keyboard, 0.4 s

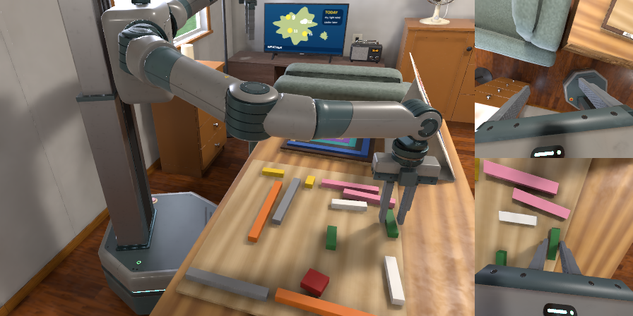R 356 562 645, 0 100 0, 98 0 -20, 30. L 45 302 1569, 0 100 0, 7 0 -100, 128. Base. Camera 595, -2 51 86, 100 3 0

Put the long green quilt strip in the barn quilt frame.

R> d1 f1 x12
